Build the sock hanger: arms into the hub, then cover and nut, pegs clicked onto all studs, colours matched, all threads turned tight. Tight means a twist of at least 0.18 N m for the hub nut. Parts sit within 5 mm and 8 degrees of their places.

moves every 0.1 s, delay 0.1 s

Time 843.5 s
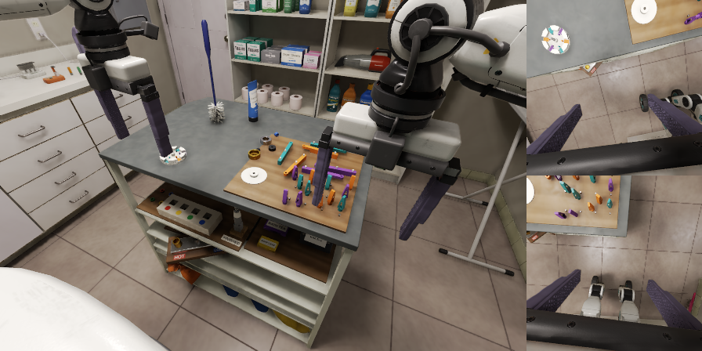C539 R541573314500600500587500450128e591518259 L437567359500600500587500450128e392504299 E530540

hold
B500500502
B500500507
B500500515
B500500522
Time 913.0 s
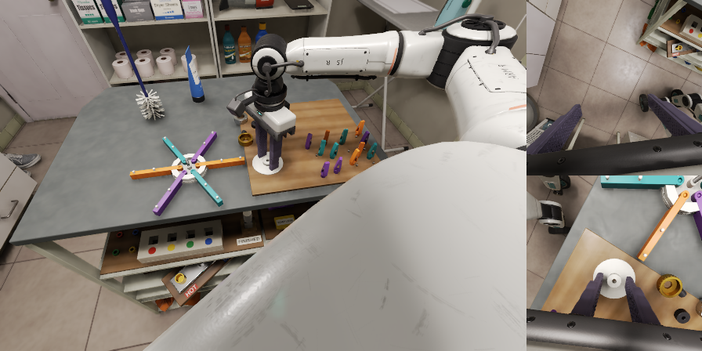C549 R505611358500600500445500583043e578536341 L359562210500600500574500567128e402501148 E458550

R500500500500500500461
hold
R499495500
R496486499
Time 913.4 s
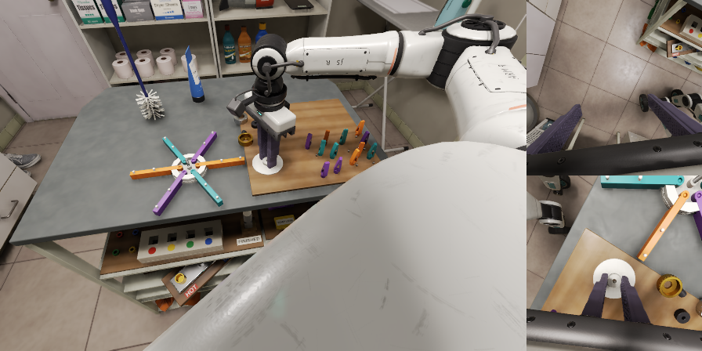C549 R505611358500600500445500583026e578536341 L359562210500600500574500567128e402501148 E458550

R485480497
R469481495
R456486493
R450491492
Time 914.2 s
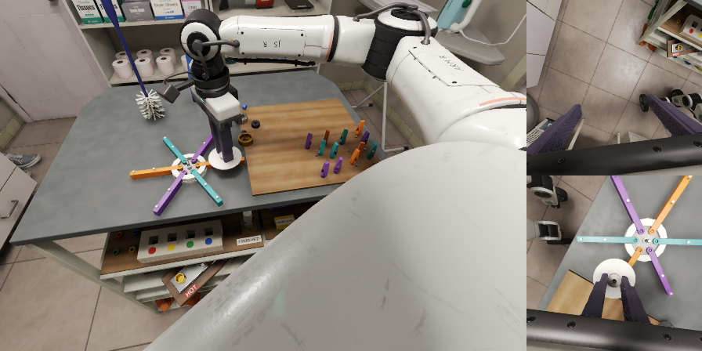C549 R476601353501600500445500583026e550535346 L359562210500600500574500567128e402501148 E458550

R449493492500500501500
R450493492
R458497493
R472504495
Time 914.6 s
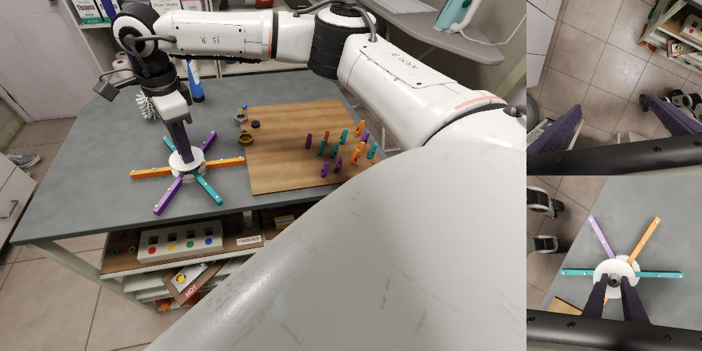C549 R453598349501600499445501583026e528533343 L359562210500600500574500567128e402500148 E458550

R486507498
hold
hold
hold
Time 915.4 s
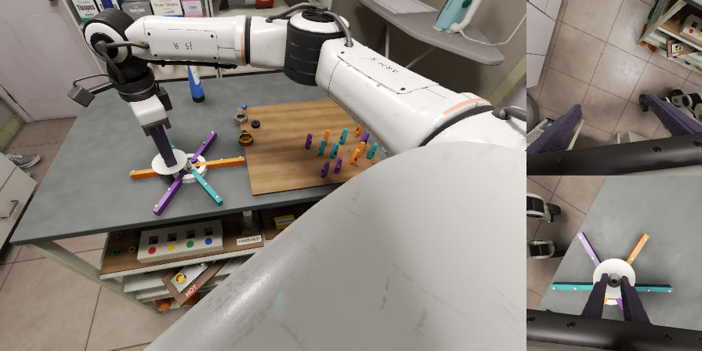C549 R446599348500600500445500583026e521533341 L359562210500600500574500567128e402501148 E458550

R518501512
R516504510
R510508506
R504511503
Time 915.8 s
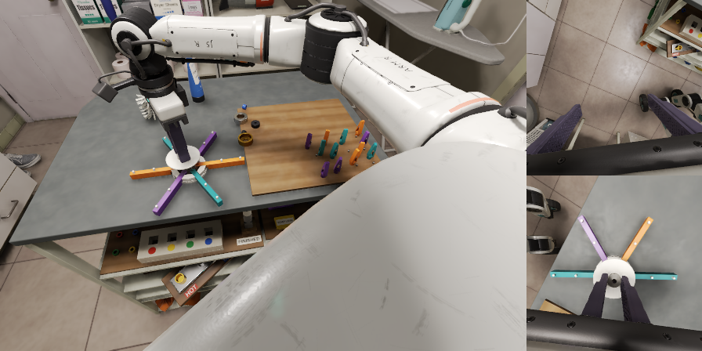C549 R453601353500600500445500583026e527534343 L359562210500600500574500567128e402501148 E458550

R501510501
R500507500
hold
hold
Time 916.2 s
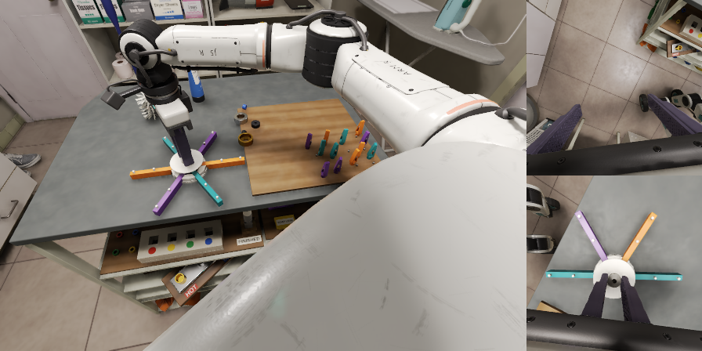C549 R454604353500600500445500583026e528536343 L359562210500600500574500567128e402501148 E458550

hold
R500504501
R500508501
R500510500
R500509500500500500514
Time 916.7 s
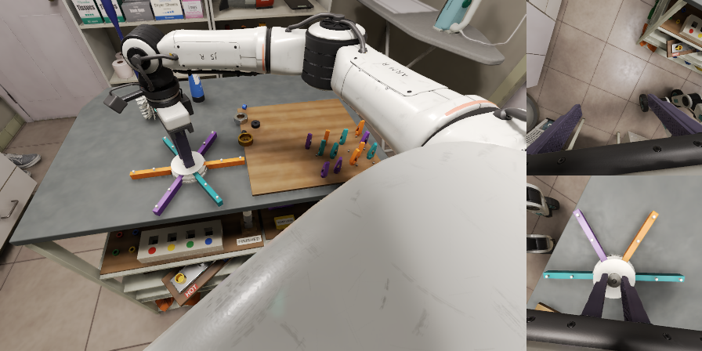C549 R454607353500600500445500583026e528537343 L359562210500600500574500567128e402501148 E458550

hold
R500501500
hold
R501499500
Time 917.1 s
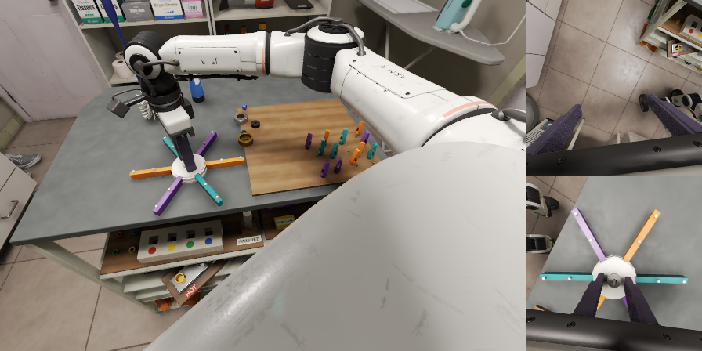C549 R454609353500600500445500583040e528538343 L359562210500600500574500567128e402501148 E458550

R502490501500499500500
R505481505500496500503
R516482518500486500500
R528489530500477500500
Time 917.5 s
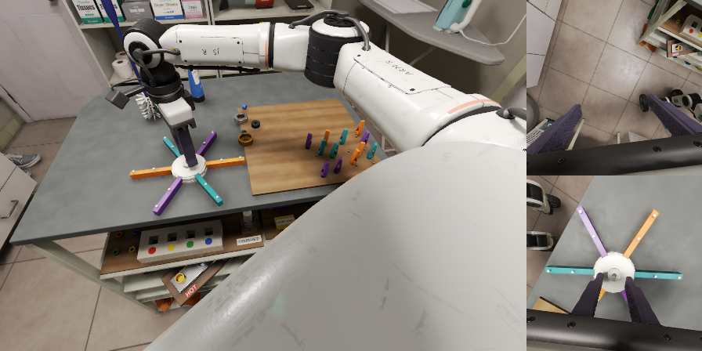C549 R456603355500600500440500580043e529536344 L359562210500600500574500567128e402501149 E458550

R535494536500472500500
R537498537500470500500
R536499537500470500500
R536499538500470500500
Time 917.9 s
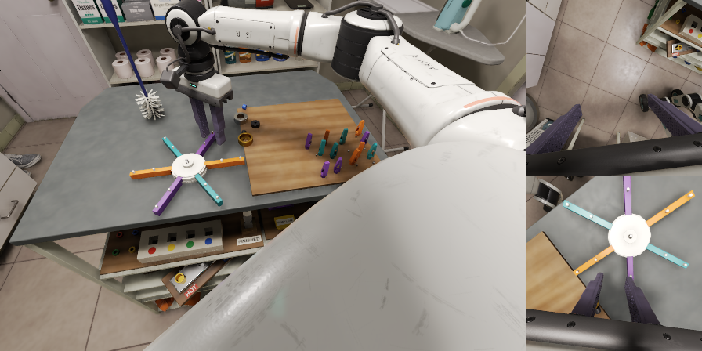C549 R471601371500600500412500548043e541534346 L359562210500600500574500567128e402501148 E458550

R537499538500470500500
R537499537500470500500
R536500537501470500500
R533502535501472500500
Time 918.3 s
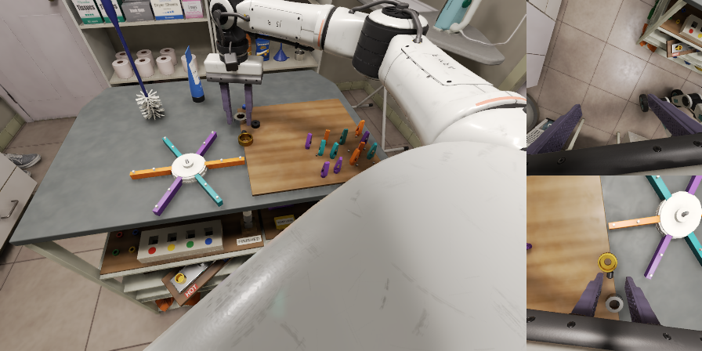C549 R488601388500600499400500504043e549534346 L359562210500600500574500567128e402501148 E458550

R523508524501480500500
R512514512501489499500
R504511505
R500504501500499500500
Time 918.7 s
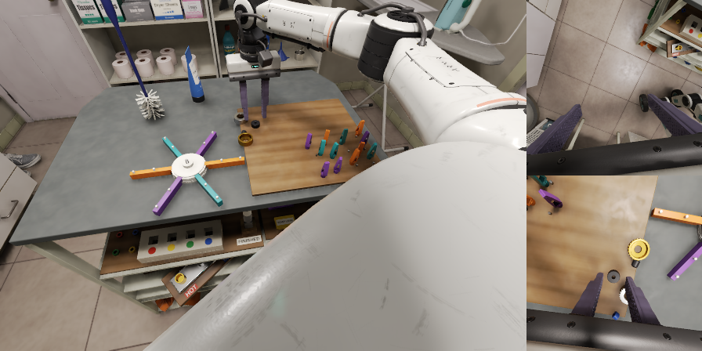C549 R496605397500600500402500479043e552535346 L359562210500600500574500567128e402501148 E458550

R500500500
hold
hold
L500501499
L501502498501500499500
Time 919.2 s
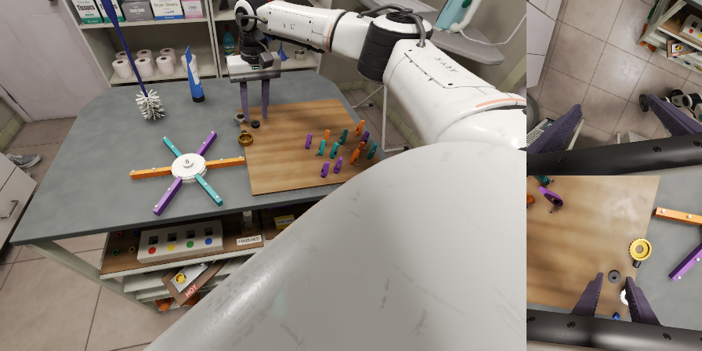C549 R496605397500600500402500479043e552536346 L359562210500600500574500567128e402501148 E458550

L502503497
L504506496502499498500
L506509495503498497500e502510490
L507511495504499497500e502512489
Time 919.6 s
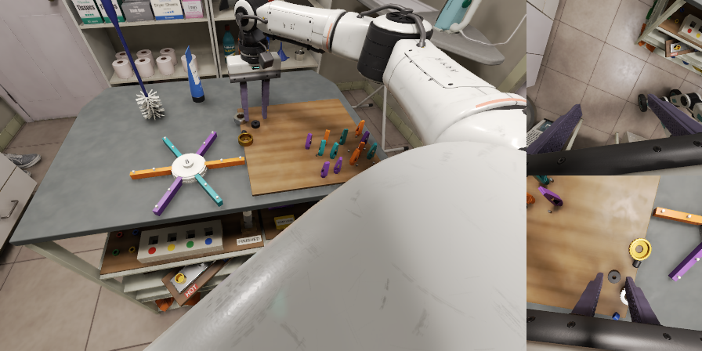C549 R496605397500600500402500479043e552536346 L360563209502600502574497567128e402503146 E458550

L509512497504500496500e501517489
L511515499505500495500e500522489
L514517502506501494500e500524489
L517518506506502493500e499526491
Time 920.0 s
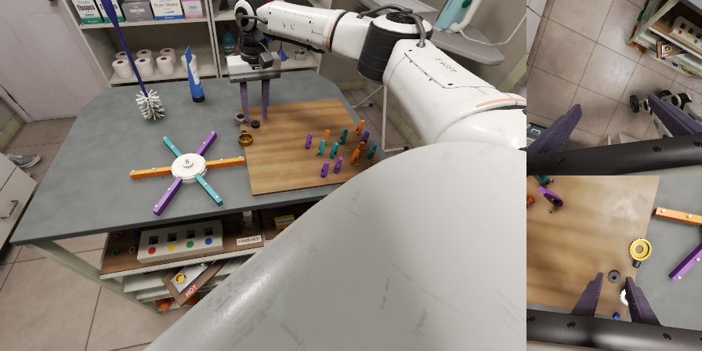C549 R496605397500600500402500479043e552536346 L364569207508599509573488568128e402511141 E458550

L520519511507503493500
L523520517507505493500e497532496
L526518524508507493500e493533502
L529516529508509493500e492535507
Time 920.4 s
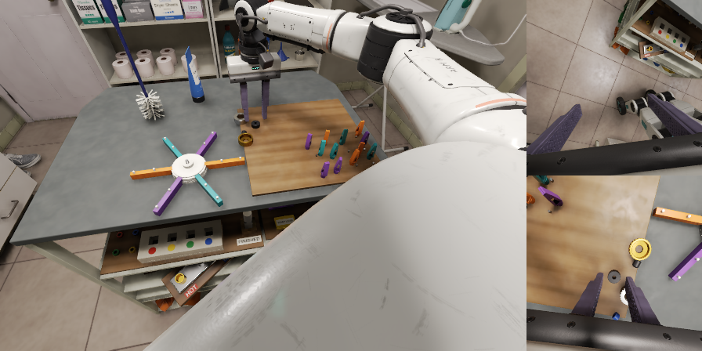C549 R496605397500600500402500479043e552536346 L372578212519596519574474562128e401524138 E458550

L533513534508511494500e489535513
L536509538508513494500e488531518
L539505541508516495500e486529525
L541501542508518497500e485526531
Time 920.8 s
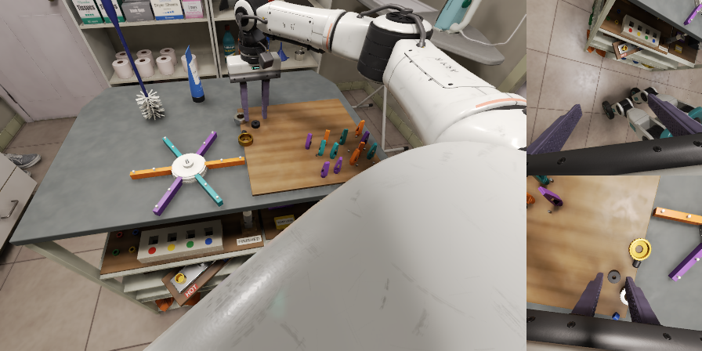C549 R496605397500600500402500479043e552536346 L387583227532591526580460545128e397539144 E458550

L543497542507519499500e485520533
L544493539506520501500e485514537
L545491535506521502500e485506542
L545490531505521504500e486500542
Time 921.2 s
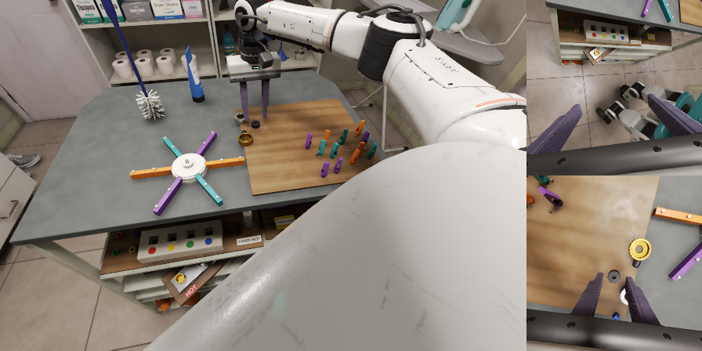C549 R496605397500600500402500479043e552536346 L406583245541588524588455516128e390549159 E458550

L544489526504521506500e488496543
L541489520503521507500e490489542
L537491515502521509500e492485540
L533493510502520510500e496482541
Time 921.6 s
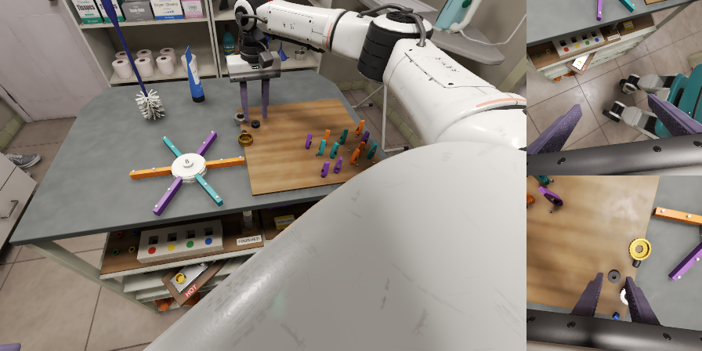C549 R496605397500600500402500479043e552536346 L425578257539591515591463483128e385546179 E458550

L529495506501518511500e498479537
L525496502500516511500e500478534
L520497500499515511500e501477530
Re499496501 L515499499499514511500e503475526
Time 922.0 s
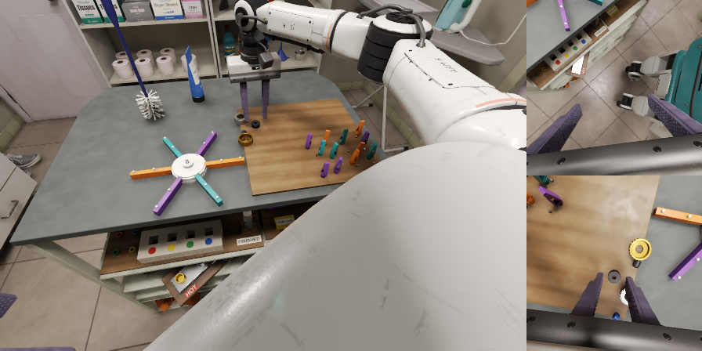C549 R496605397500600500402500479043e552536346 L439576260526596507588479457128e383537196 E458550

L511500498499512511500e504476522
L508500497499510510500e504480518
L505500497499508509500e505483516
L503500498499506507500e504484511
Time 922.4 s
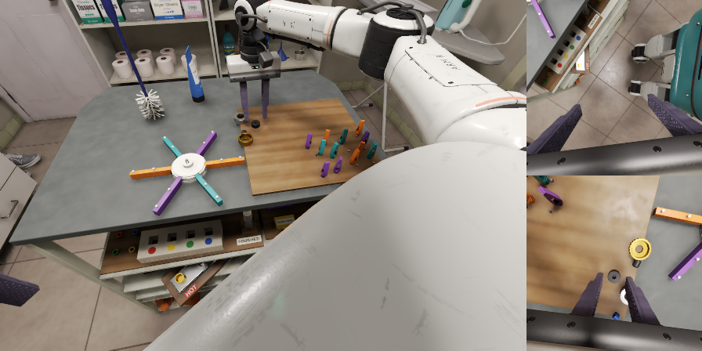C549 R496605397500600500402500479043e552535346 L444575259510600501581493441128e385527207 E458550

L502500498500505505500
L501500498500503504500
hold
hold
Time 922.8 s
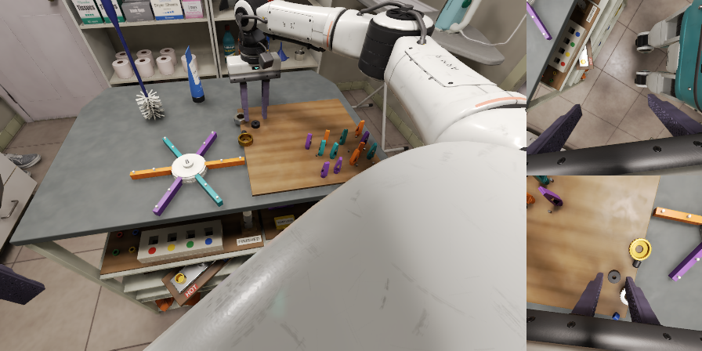C549 R496605397500600500402500479043e552535346 L445576258500600500576500435128e387522211 E458550

R500501500500500500490 L500501502500500500460
R500503500 L500504510501499499460e500501502
R500507500 L500507522503497497460e501503504
R500515500 L499510537506494495460
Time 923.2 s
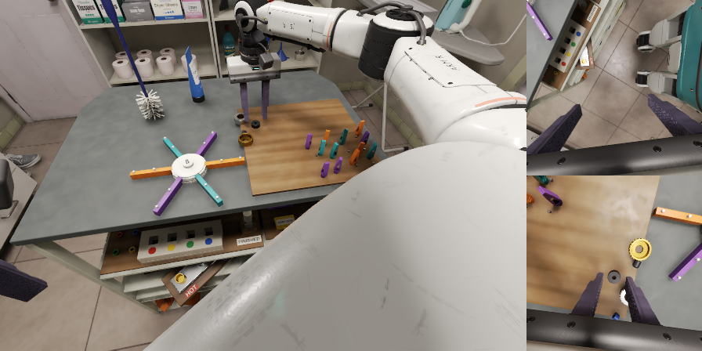C549 R496606397500600500402500479043e552535346 L445576260501600501576500436126e387522212 E458550

R500520500 L499513548508492494460
R500514500 L499515553509491494460
L499516554510491494463
L499515554510491495500
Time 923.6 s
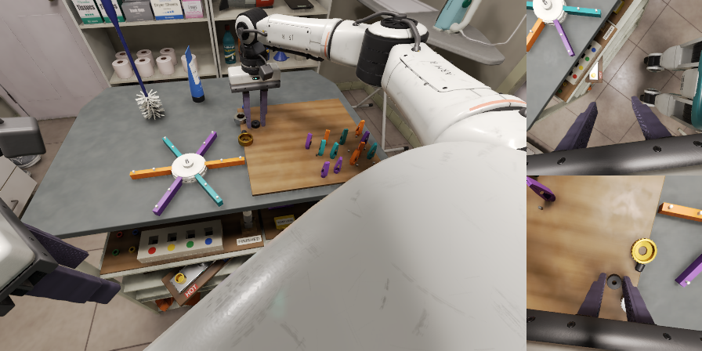C549 R497612397500600500402500479033e551538346 L445582279508599511583499444056e389527217 E458550

L499515554510491495500
L499515555511491495500
L498515555511490496500e509513516
L497516552511491496500e509512515
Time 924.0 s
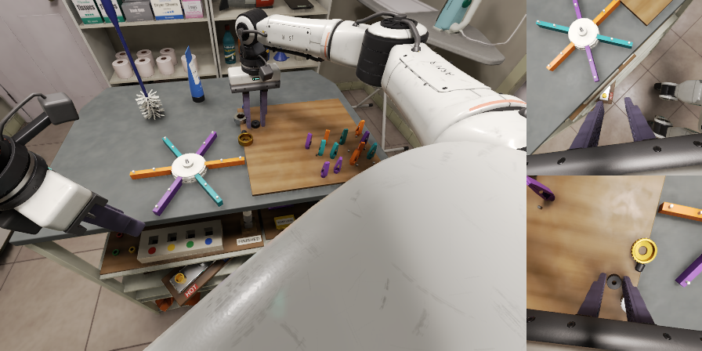C549 R496612397500600500402500479033e551538346 L444588303514595526590499456040e392534224 E458550

L498519546510492496500
L499522530507495498500
L500520514
L500512504502499500500
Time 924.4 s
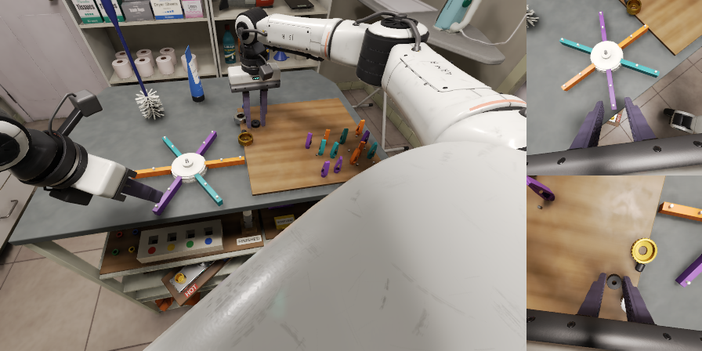C550 R496612397500600500402500479033e552537346 L443597321515591539594500466040e396540230 E458550

hold
hold
L500500500
R500500500500500500468
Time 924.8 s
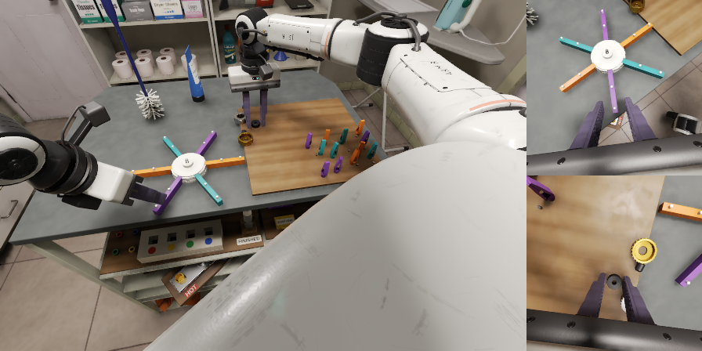C549 R496612397500600500402500479033e552537346 L443600323514590541594500467040e396542230 E458550

hold
hold
hold
R500499500 L500501500
R500490500 L500505503
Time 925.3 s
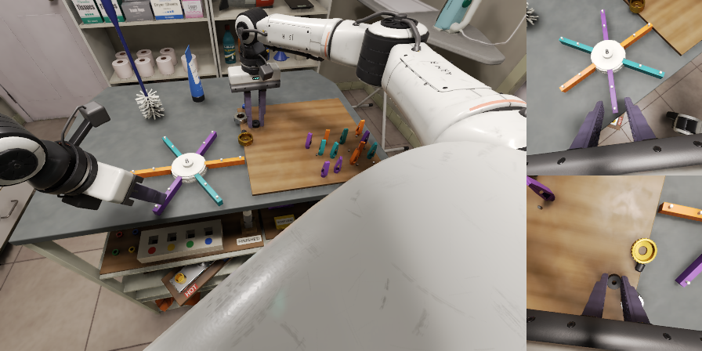C549 R496612397500600500402500479024e552537346 L443600323514590541594500467040e396542230 E458550

R499479499500499500500 L501511505
R493471492500494500500 L502515506
R485470483500487500500 L501516507
R476481472500478499500 L501515506
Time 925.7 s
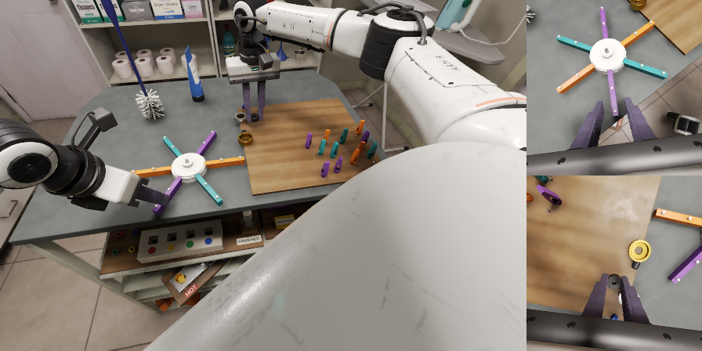C549 R495604395500600500403500475024e552534346 L444604324514590541594500467040e397545231 E458550

R468495463499471499500 L502514505
R465501459499469500500 L501513505
R465502459499469501500 L501510504
R465501459500468501500 L501506502
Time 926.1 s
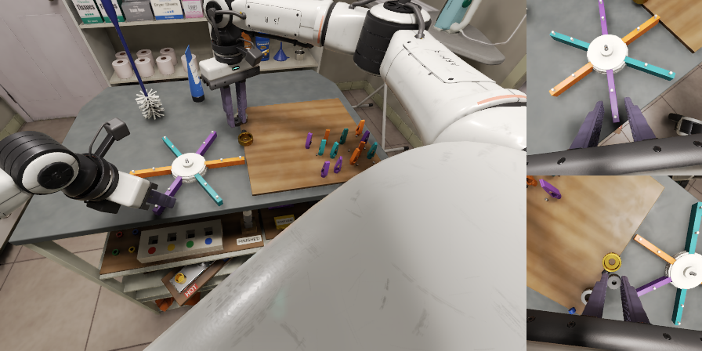C549 R482599381501600500421501439024e549533346 L444610327514590541594500467040e399548233 E458550

R465501459500468500500
R465501459499469500500
R467501461499471500500
R474500470500477500500
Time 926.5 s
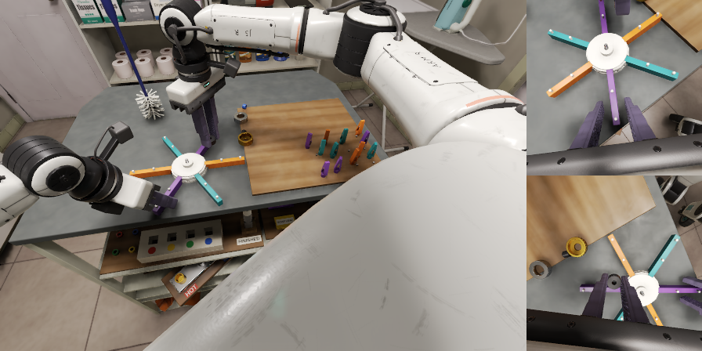C549 R467599362500600500459500409024e540533346 L444612328514590541594500467040e400549234 E458550

R482500479500484500500 L500499500500500500460
R491500490499492501500
R497501497
hold
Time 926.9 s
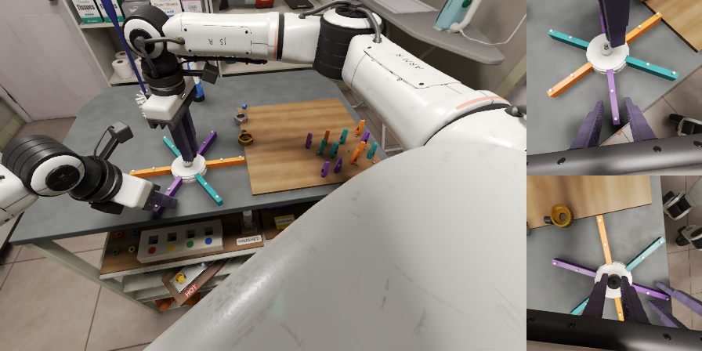C549 R458599353500600500484500401024e533533344 L444612328514590541594500467040e400549234 E458550

R500500500500500500500
hold
hold
hold
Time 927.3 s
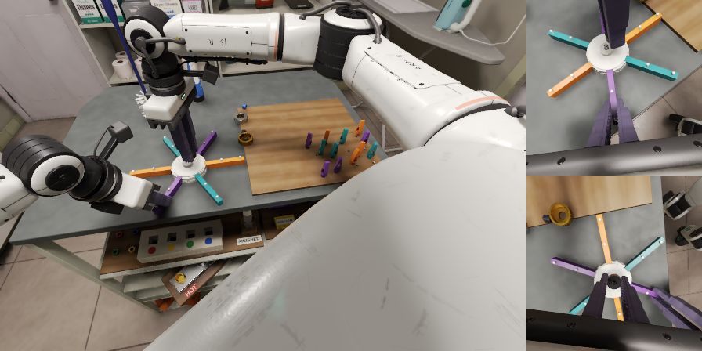C549 R458600352500600500484500401024e533534344 L444612328514590541594500467011e400549234 E458550

R493502502
R486504503
R489508502 L500501500
R496511501
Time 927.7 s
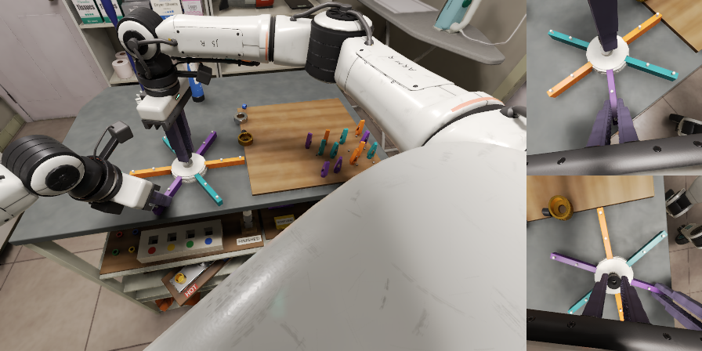C549 R454601353500600499484499401024e530534344 L444612328514590541594500467011e400549234 E458550

R500512500
R500510500
hold
R500503501500500500500
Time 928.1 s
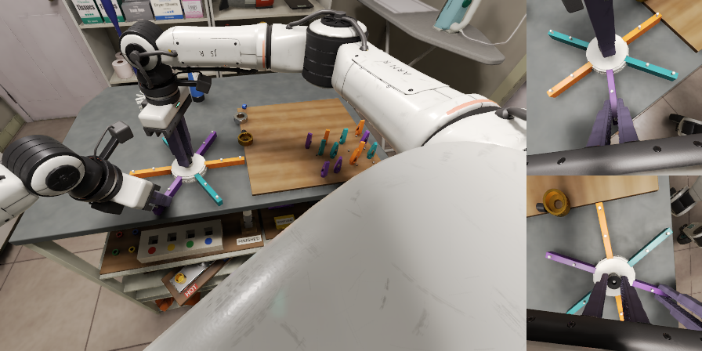C549 R454605353500600500484500401024e528536343 L444612328514590541594500467011e400549234 E458550

hold
hold
R500503501500518500500
R500503501500537500500
R500503501500548500500
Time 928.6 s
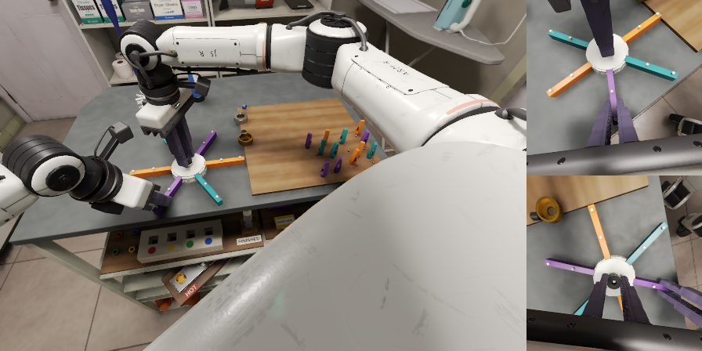C549 R454605353500600500466500406024e528536343 L444612328514590541594500467011e400549234 E458550

R500503501500552500500e501500500
R500503501500554500500
R500503501500555500500
R501503501500555500500
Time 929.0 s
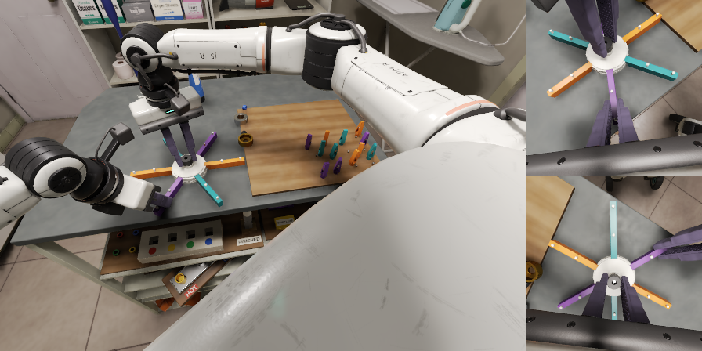C549 R454606353500600500410500457024e528537343 L444613328514590541594500467011e400549234 E458550

R501503501500554500500
R501503501500554500500
R501503501500555500500
R501503501500555500500e500500500
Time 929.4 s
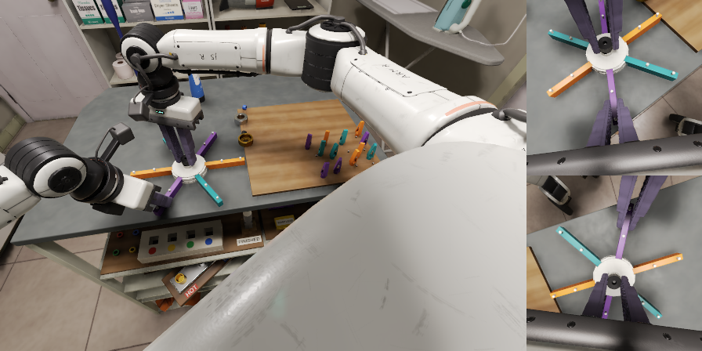C549 R454606353500600500407500537024e528538343 L444613328514590541594500467011e400549234 E458550

R502503501500554500500
R502503501500550500500
R502503501500543499500
R502503500500526499500
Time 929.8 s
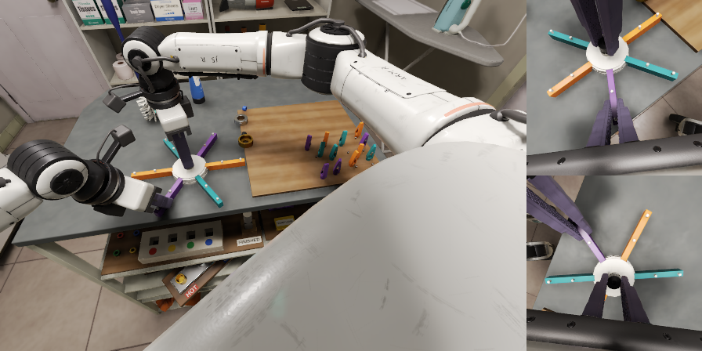C549 R454607353499600500459500591024e528539343 L444614328514590541594500467011e400550234 E458550

hold
hold
hold
R501503500500500499510
hold
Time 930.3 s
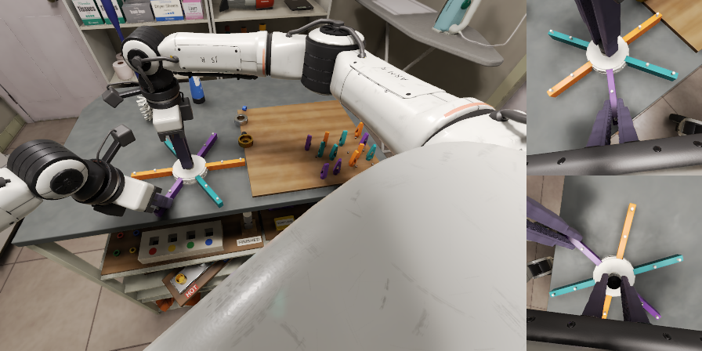C549 R454607353500600500473500596024e528539343 L444614328514590541594500467011e400550234 E458550

hold
hold
R500500500500490500500
R500500500500473500500
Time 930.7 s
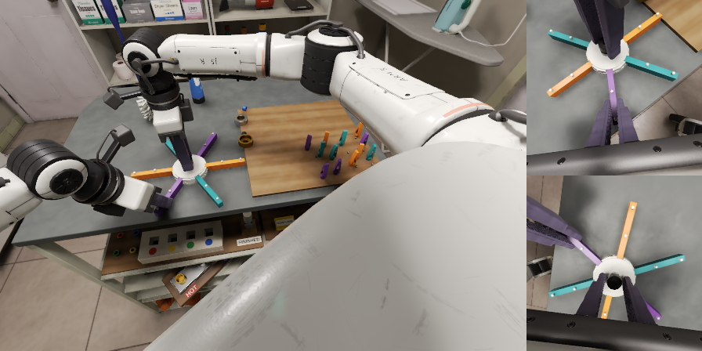C549 R454607353500600500471500596034e528539343 L444614328514590541594500467011e400550233 E458550

R500500501500459500500
R500499501500451500500
R500499500500447500500
R500500500500446500500
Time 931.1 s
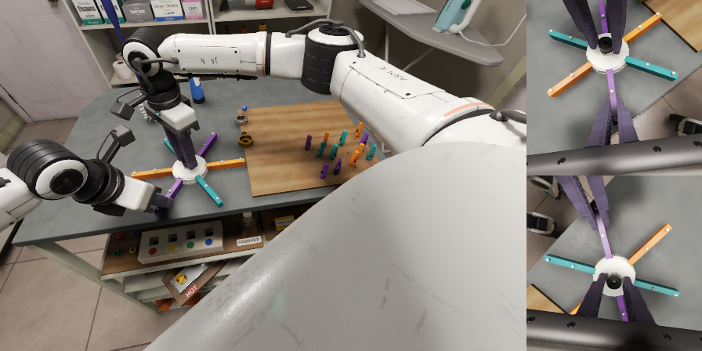C549 R454607353500600500419500559034e528539343 L444614328514590541594500467011e400550233 E458550

R500500500500446500500
R500500500500446500500
R500500500500446500500
R500500501500447500500
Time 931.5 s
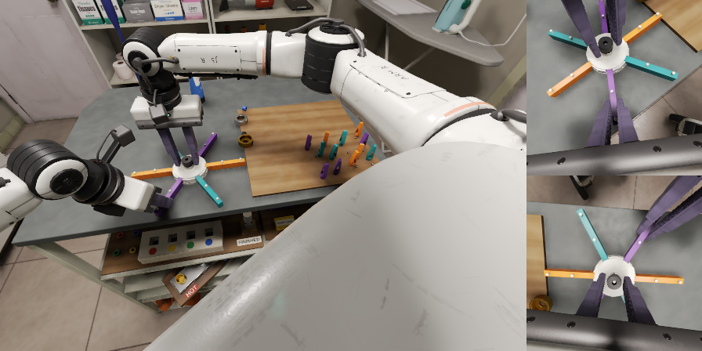C549 R454607353500600500402500480034e528538343 L444614328514590541594500467011e400550233 E458550

R499500501500447500500
R499500500500446500500
R500500500500446500500
R500499500500446500500
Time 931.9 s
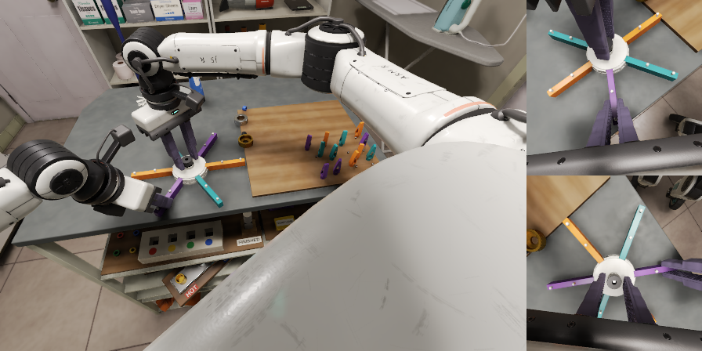C549 R454607353500600500448500415034e528538343 L444614328514590541594500467011e400550233 E458550

R500499500499446500500
R500500500499446500500
R500500500500446500500
R500500500500447500500
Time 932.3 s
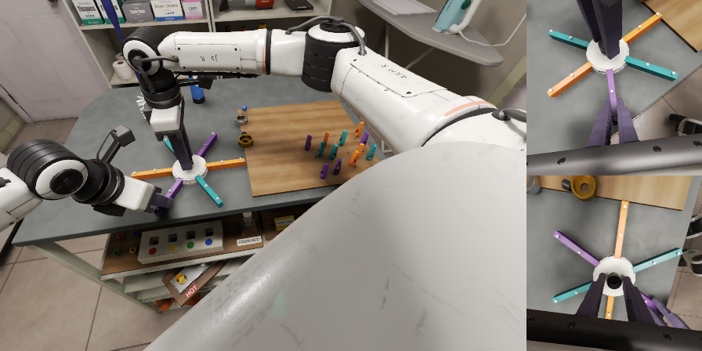C549 R454607353500600500527500404034e528538343 L444614328514590541594500467011e400550233 E458550

R499500500500447500500
R499500500500446500500
R500500500500446500500
R500500500500446500500
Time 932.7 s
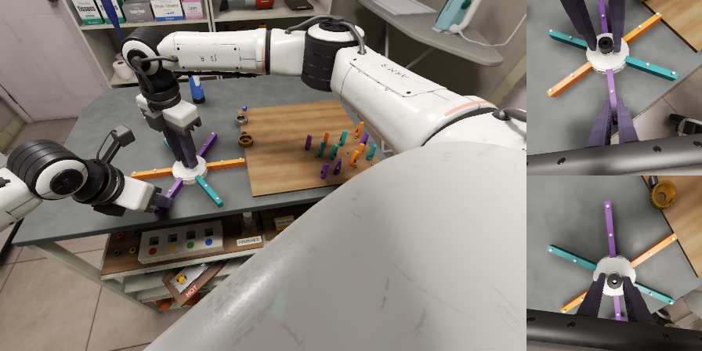C549 R454607353500600500589500454034e528537343 L444614328514590541594500467011e400550233 E458550

R500500500500446500500
R500500500500446500500
R500500501500446500500
R500499501500447500500
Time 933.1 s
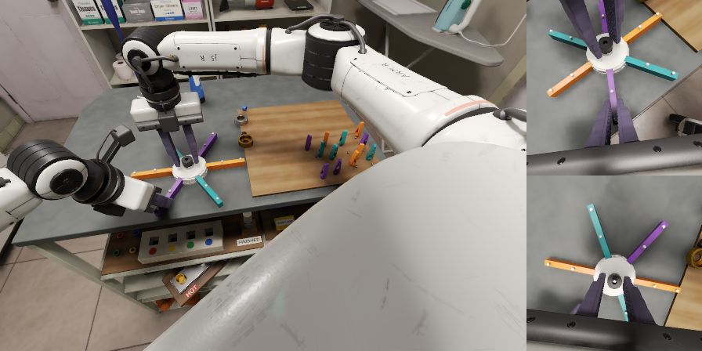C549 R454607353500600500594500534034e528537343 L444614328514590541594500467011e400550233 E458550

R500500500500449500500
R500500500500453500500
R500500500500466500500
R500500500500484500500
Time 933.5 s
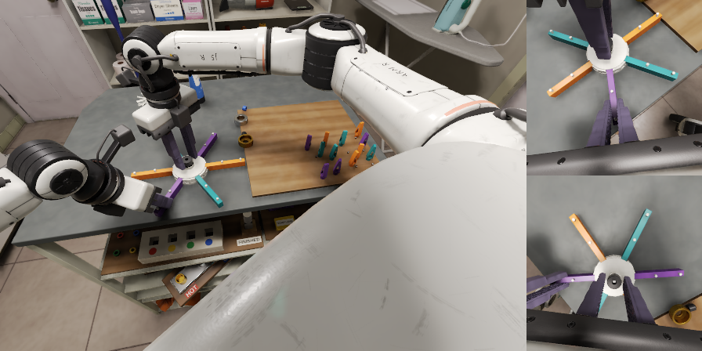C549 R454606353500600500547500588034e528537343 L444614328514590541594500467011e400550233 E458550

hold
hold
R500500500500501500466
hold
hold
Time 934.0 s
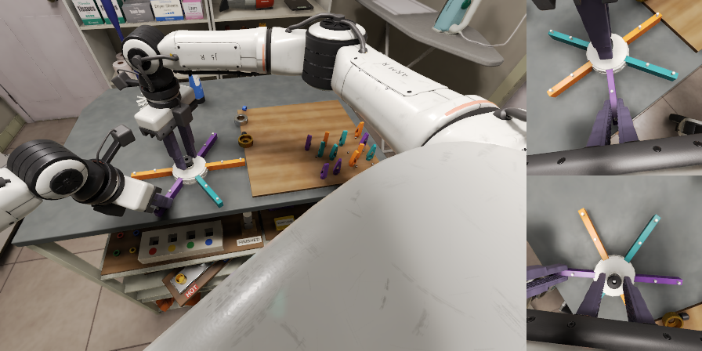C549 R454606353500600500540500592034e528537343 L444614328514590541594500467011e400550233 E458550

hold
hold
hold
R500500500500509500500
